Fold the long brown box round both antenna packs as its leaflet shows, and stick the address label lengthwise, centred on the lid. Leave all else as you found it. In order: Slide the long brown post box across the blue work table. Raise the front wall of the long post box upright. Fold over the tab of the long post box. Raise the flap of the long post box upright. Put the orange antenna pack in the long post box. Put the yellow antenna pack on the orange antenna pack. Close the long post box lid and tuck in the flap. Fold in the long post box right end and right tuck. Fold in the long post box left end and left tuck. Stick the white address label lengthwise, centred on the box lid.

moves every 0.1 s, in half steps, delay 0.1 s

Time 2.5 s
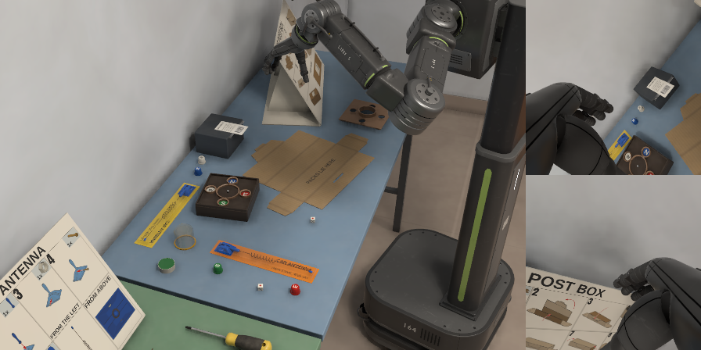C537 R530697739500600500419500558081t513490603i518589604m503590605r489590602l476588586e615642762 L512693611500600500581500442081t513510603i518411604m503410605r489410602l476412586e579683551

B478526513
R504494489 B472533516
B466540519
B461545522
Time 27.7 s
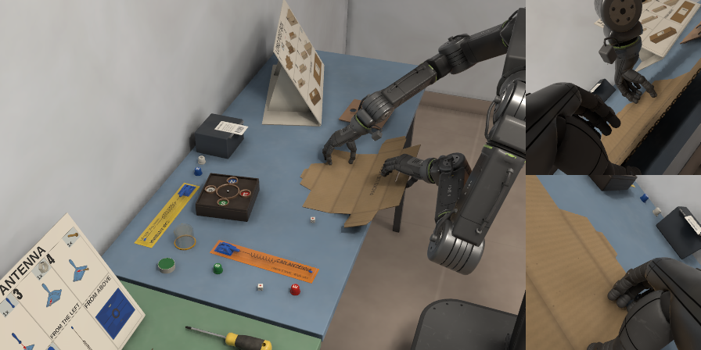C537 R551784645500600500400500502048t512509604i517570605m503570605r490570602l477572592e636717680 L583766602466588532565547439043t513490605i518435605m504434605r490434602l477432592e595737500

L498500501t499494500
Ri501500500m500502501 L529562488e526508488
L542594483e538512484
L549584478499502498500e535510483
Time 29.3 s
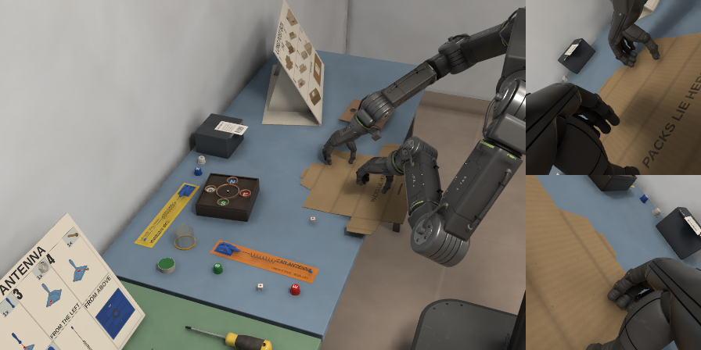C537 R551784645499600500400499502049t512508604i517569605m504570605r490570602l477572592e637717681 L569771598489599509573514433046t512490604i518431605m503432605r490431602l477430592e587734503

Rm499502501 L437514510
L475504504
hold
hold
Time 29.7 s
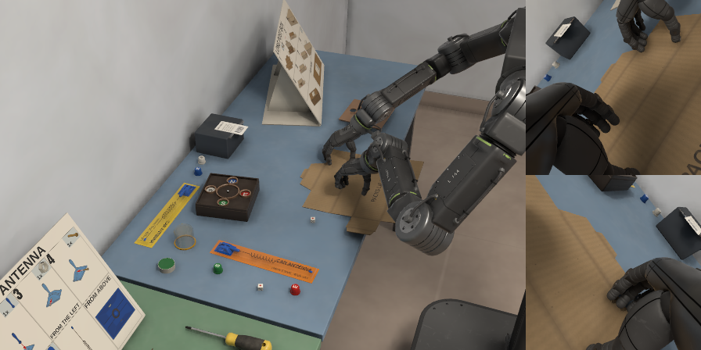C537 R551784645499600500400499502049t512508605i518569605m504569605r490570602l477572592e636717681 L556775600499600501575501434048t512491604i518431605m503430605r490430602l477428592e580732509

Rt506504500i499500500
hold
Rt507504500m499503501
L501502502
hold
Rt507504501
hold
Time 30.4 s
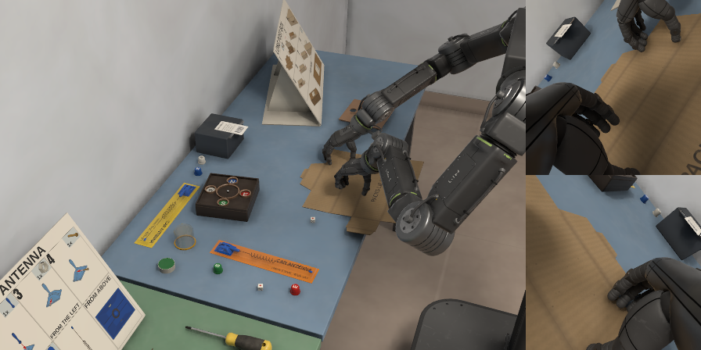C537 R551784645499600500400499502049t512509604i517569605m503570605r490570602l477572592e637717681 L556775600499600501575502434048t512491604i518431605m503430605r490430602l477428592e581732509

hold
R504506499
R504492499t507504500 L500506500
R504478499t507504500 L502528499e502502499
R506464498t503502500 L503552498
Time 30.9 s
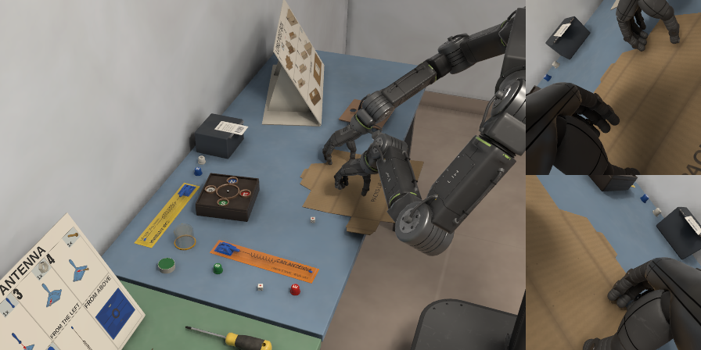C537 R551784645500600500400500502046t517511605i517569605m503571606r490570602l477572592e637717681 L556775600499600501575502434048t512491604i518431605m503430605r490430602l477428592e581732509

R521452494t496498500m501499500 L505554496
R541448494500502503500t494498500i500499500m501497499r500499500l500499500 L505544496
R572464503503506513500 L503532498
R602482515504510525500i500498500m500497499r500498500l500498500 L502528499
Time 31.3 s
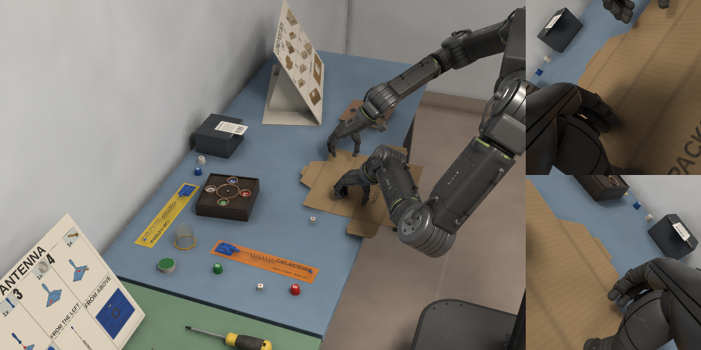C537 R555775644498600500400498503046t514511605i517569605m503570606r490570602l477571592e640715684 L556784600499600501575502434048t512491604i518431605m503430605r490430602l477428592e582733509

R625500525505512534500t499503499m500499500 L502524499
R633508529503512538500t500509499i500496500m500498500r500498500l500498500e648492523 Lt501499501
R635512533503514538500t500502500i500498500m500499500e648482516
R635514533503514538500t500507499i500495499m500496499r500498500l500498500e639472507 Lt502498501
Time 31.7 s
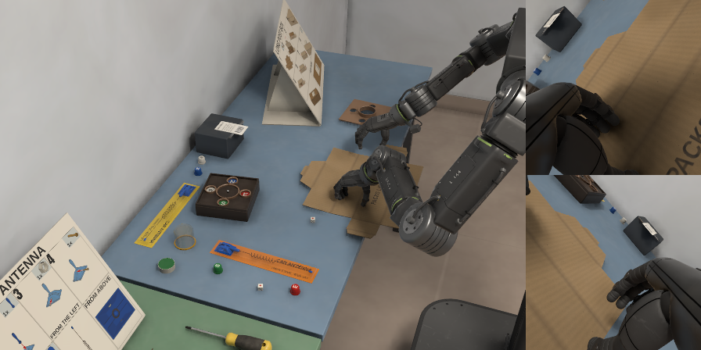C537 R573774648481598503402480509041t513514604i517567605m503568605r490568602l477570592e661715689 L556784600499600501575501434049t511492604i518431605m503430605r490430602l477428592e582733509

R637514531505514539500t499497500i501500500m500498500e627466501
R629514527505512536500i500501500
R591510516502508526500 Lt503497502i500499501
R546506508
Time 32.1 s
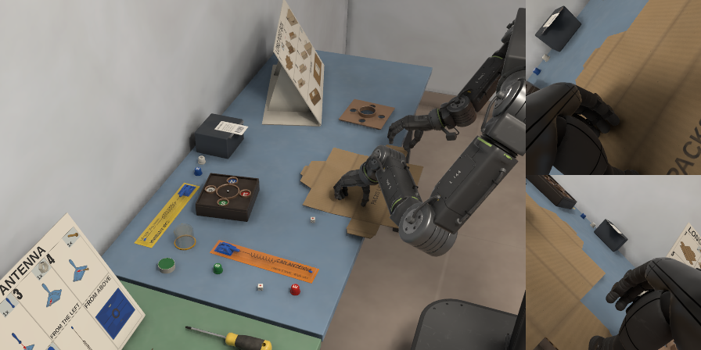C537 R598776655457590509412456517038t512515604i518565605m503566605r490566602l477568592e684709690 L556784600499600501575501434049t511492604i518431605m503431605r490430602l477428592e582733510

Rt500499500
Lt504498501i500499500
Lt503496500i500501500m500501500
Lt502489498i500505499m500503499
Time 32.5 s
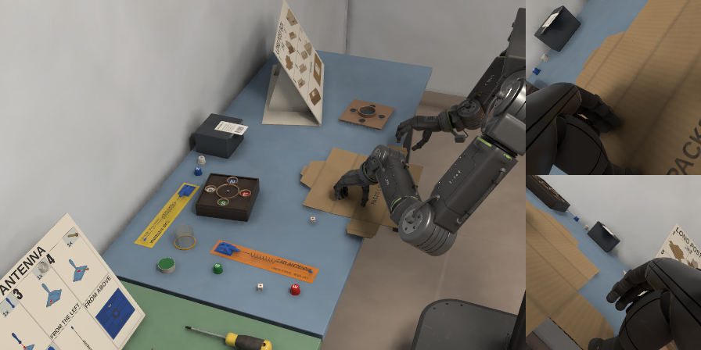C537 R601777655454588509413453518040t512513604i517566605m503566605r490566602l477568592e688707690 L556784600500600500575500434048t511491605i518431606m503430605r490430602l477428592e582733510

Lt503480497i500510499m500506499
R496500498 Lt503478496i500511498
R494502499 Lt503483498i500508499m500502500
R494502499 Lt503488499i500502500m500499500
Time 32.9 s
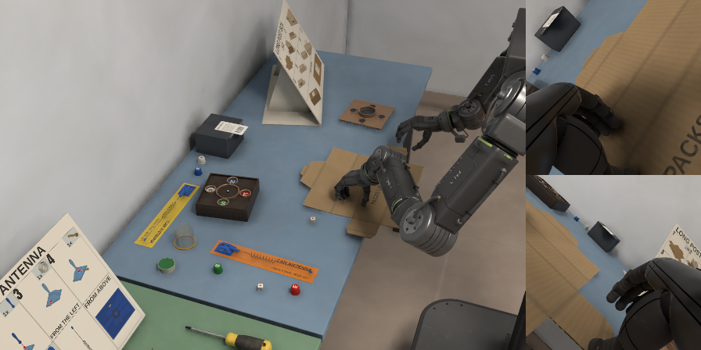C537 R602777655454588509413453518040t512513604i517566605m503566605r490566602l477568592e688707690 L557784600500600500575501434040t510489604i517438605m503436604r490430602l477428592e582734509

Lt503493500i500496501m500497501
Lt502496501i500495501m500497501
Lt502497501i500493501m500497501
Lt502498501m500497501
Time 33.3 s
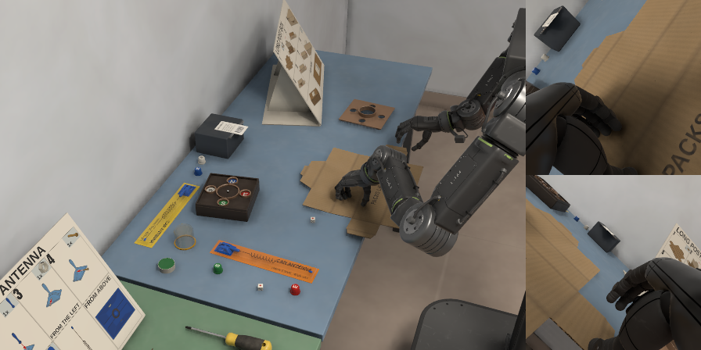C537 R601777655454588509413453518040t512513604i517566605m503566605r490566602l477568592e687708690 L557784600500600500575500434039t510489604i517439604m503435604r490430602l477428592e582734509

R496522501 Lt502498501i500494501m500497501
R494558502 Lt502499501
R482570506 Li500495500m500497500
R463550513
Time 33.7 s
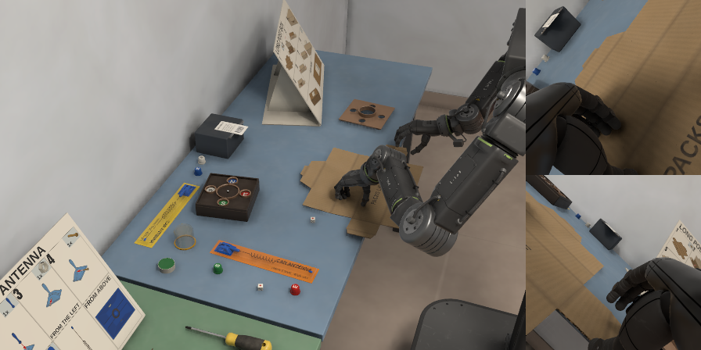C537 R601782655454588509413453518040t512513604i517566605m503566605r490566602l477568592e687710689 L557784600499600501575501434043t510491604i517436605m504434605r490430602l477428592e582734509

R455510514502500499500 Lm500497500
R466478508 Li500497500
R483460498 Lt502499500
R491454494
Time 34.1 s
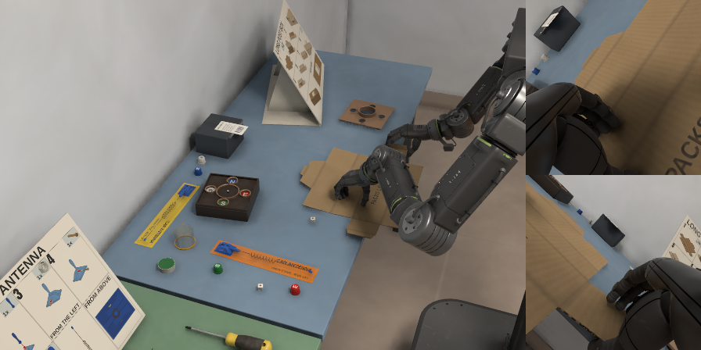C537 R595785657454588510413453518041t512512604i517566605m503566605r490566602l477568592e684714687 L557784600500600500575500434046t510491604i517433605m503432605r490430602l477428592e582733510

R504462492
R524482489
R547496482t500505500i500498500m500499500r500495500l500496500
R561504471t501509500i500496500m500498500r500494500l500495500
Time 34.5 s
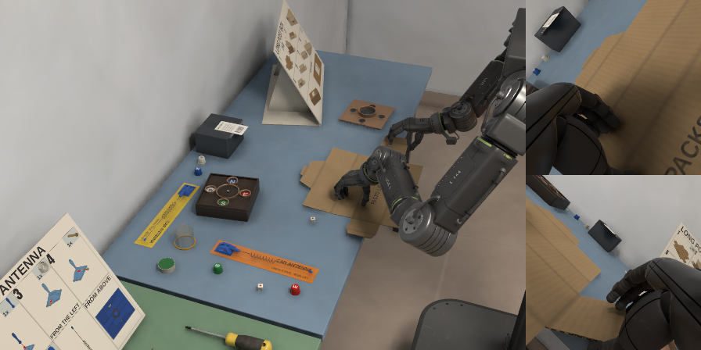C537 R596779656454588510413453517042t512511604i517566605m503566605r490567602l477568592e685711689 L557784600499600501575501434047t510492603i517433605m504432604r490430602l477428592e582734510

R567504456t500501500i501500500m500500501r500501500l500501500
R572502443i500501500m500501500e524498492
R561498431500498500500t500496500i500502500
R536500425500492500500r500501500
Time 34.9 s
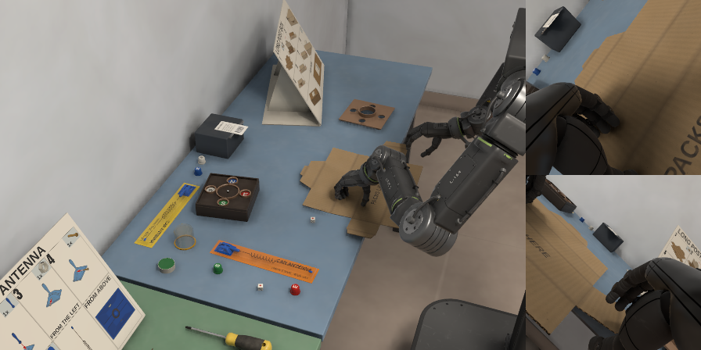C537 R609779648454588510413453517038t513514604i518565605m503565606r490566602l477567592e690710688 L557784600499600501575501434047t510491603i517433605m504432604r490430602l477428592e582734509

R503502418500486500500
R474504407499482498500
R456506400499478498500
R452508401499478498500
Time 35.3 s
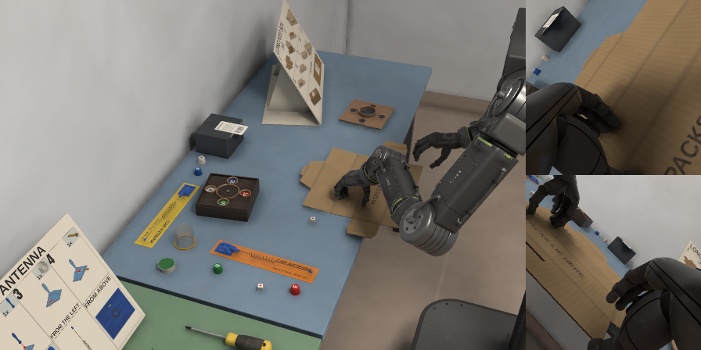C537 R611779635454588507413453512040t513513604i517565605m503566605r490566602l477568592e691716684 L557784600499600501575501434047t510491603i517433605m504432604r490430602l477428592e582733510

R455520411500480500500e461562459
R461540422500484500500e460558458
R461544442500488500500
R460532468
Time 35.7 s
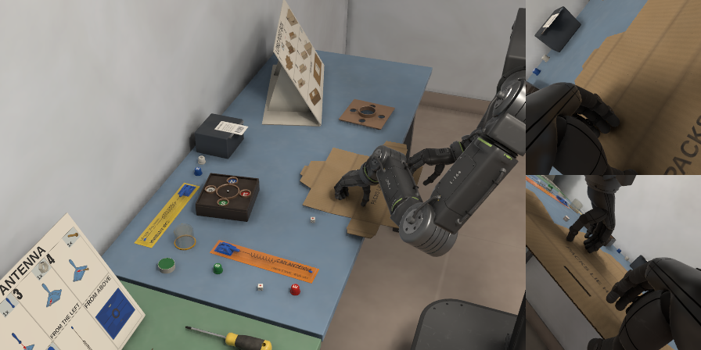C537 R603784617453588501412453501040t513513604i517565605m503566605r490566602l477568592e685727676 L557784600499600501575501434047t510491603i517432605m504432604r490430602l477428592e582734510

R459514489
R457506500
R464488502
R477464500
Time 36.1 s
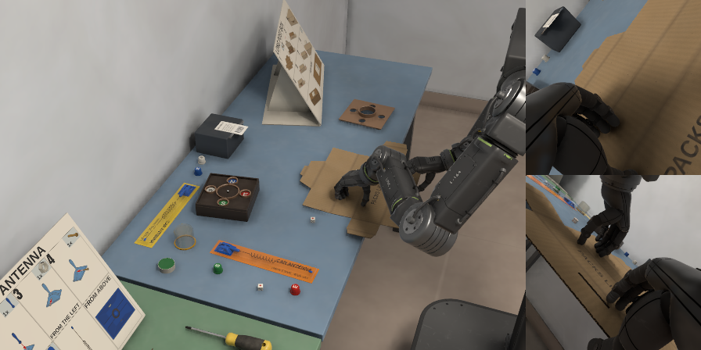C537 R596786615453588500412453499040t513513604i517565605m503566605r490566602l477568592e680732672 L557784600499600501575501434047t510491603i517432605m504432604r490430602l477428592e582733510

R484444502
R479434506
R464436512t500504500
R453444518t500505500e467486523 Lt502499501
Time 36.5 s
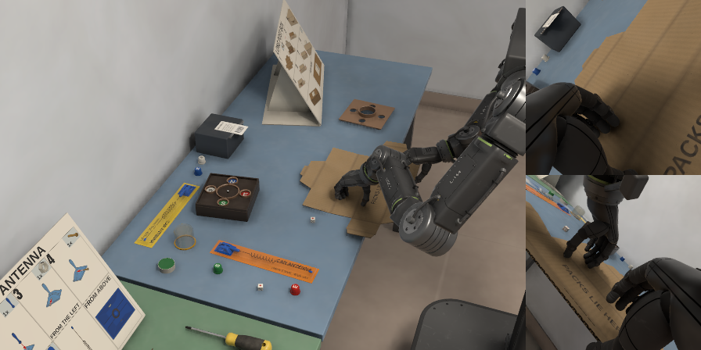C537 R593777615453588500412453499044t513509604i517565605m503566605r490566602l477568592e678731674 L557784600500600501575501434047t510491603i517432605m504431605r490430602l477428592e582733510

R455460517t500506500
R470478510t500507500
Rt499509499
R496496501t499510499
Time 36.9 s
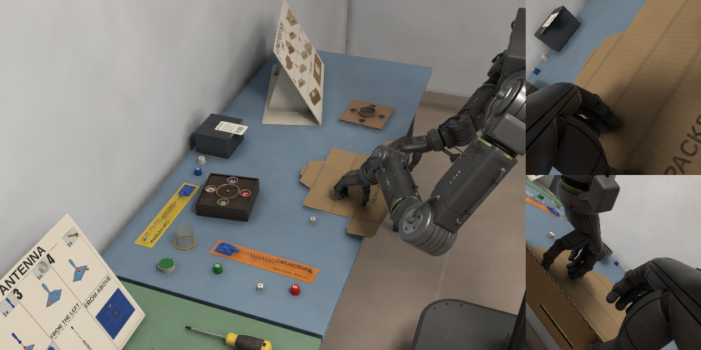C537 R587771618453588500412453499045t513508605i517565605m503566605r490566602l477568592e673729677 L556784600500600500575500434047t511491603i517432605m504431605r490430602l477428592e582733510

Rt499511499
Rt499511499
Rt499511499
hold
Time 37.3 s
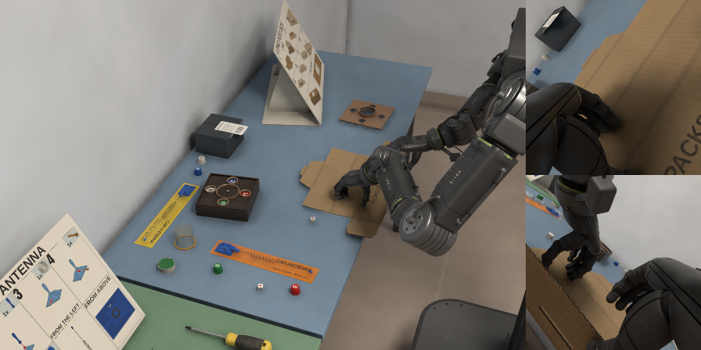C537 R586771618453588500412453499042t513511605i517565605m503566605r490566602l477568592e673729677 L557784600499600501575501434047t511491603i517432605m504431605r490430602l477428592e582733510

Rt500510499
R490500503
R470498510
R451500518
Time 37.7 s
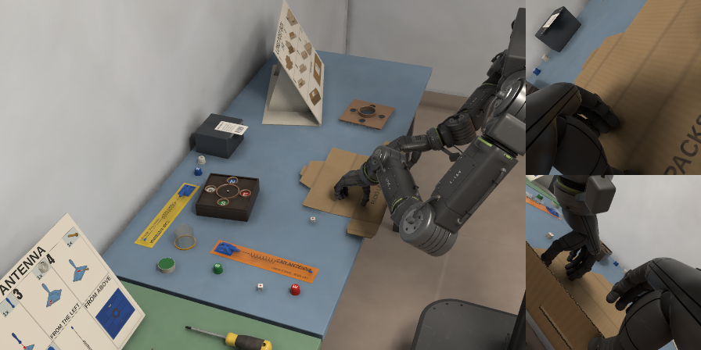C537 R586771618453588500412453499039t513514605i517565605m503566605r490566602l477568592e673729677 L557784600499600501575501434047t511491603i517432605m504431605r490430602l477428592e582733510

R443508524t500507499
R446516521
R453522518
R465524514t499506499
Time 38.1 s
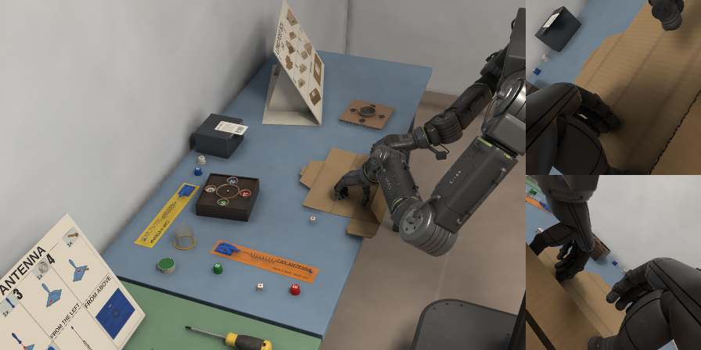C537 R577772621453588500412453499038t513515604i517565605m503566605r490566602l477568592e668729677 L556784600499600501575501434047t511491603i517432605m504431605r490430602l477428592e582733510

R477518510
R494506502t499503499
R514490495t499502500e505496506
R533480487t498501500e517492509
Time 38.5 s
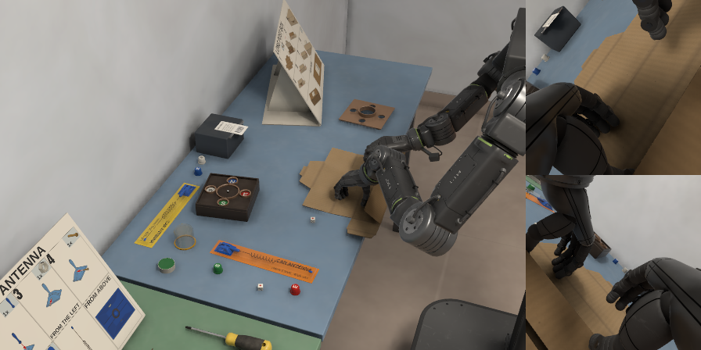C537 R574774623453589500411453499036t513517604i517565605m503566605r490566602l477568592e666730676 L556784600500600501575501434047t511491604i517432605m504431605r490430602l477428592e582733510

R548478481t498499500
R557488476
R557500476t499497501
R553498480499500498500t500497501
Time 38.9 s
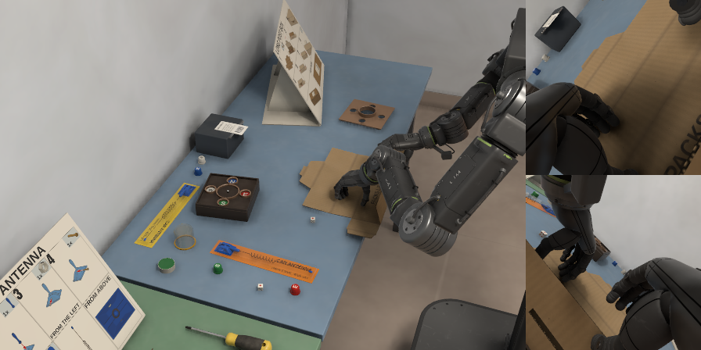C537 R583771619453588500412453499036t512517604i517565605m503566605r490566602l477568592e670729677 L556784600499600501575501434047t511491604i517432605m504431604r490430602l477428592e582733510

R537466492500500493500t501497501
R517436502499500486500t501499500i500499500m500499500r500499500l500499500
R484434512498502481500e462478526
R452456516499504478500t501502500i500497500m500497500r500497500l500497500
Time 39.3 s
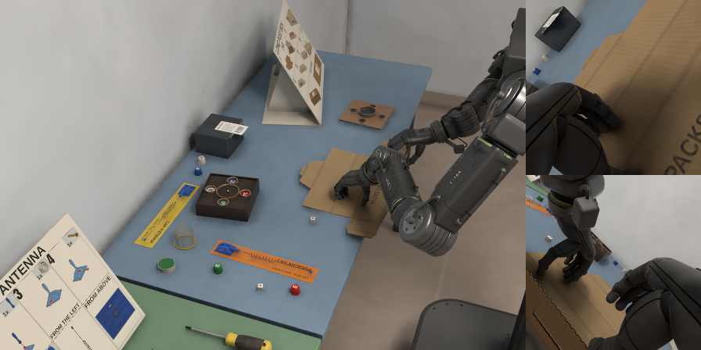C537 R589764618458591500409458499038t512514605i517565605m503566605r490566602l477567592e674727679 L556784600499600501575501434047t511491604i517432605m504431605r490430602l477428592e582733510

R415480517499508476500t501506499i500498500m500499500
R391492518498508471500t500501500i501500500r500499500l500499500
R376498519499510468500t500502500i500499500m500499500r500497500l500497500
R373498519499510468500t501510498i500494499m500496499r500496500l500496500e375492477
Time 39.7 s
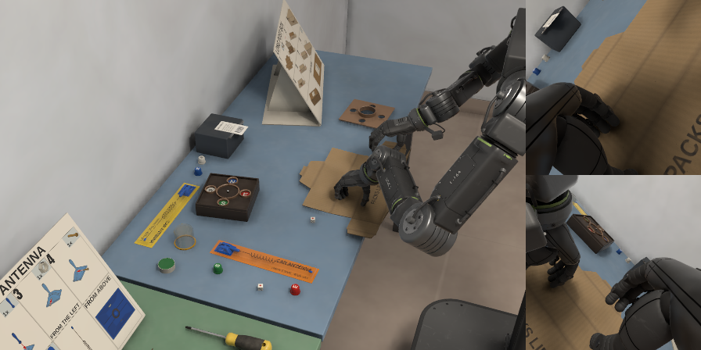C537 R575761621472596501404472504034t513517604i518563605m503564605r490563602l477565592e660727679 L556784600499600501575501434047t511491604i517432605m504431605r490430602l477428592e582734510

R373500519497510470500t500502500i500497500m500497500r500497500
R373502521497510470500t500503500i500496500m500496500r500496500l500496500
R375508525497510470500i500497501m500496501
R377516526497512470500t500503500i500498500m500499500
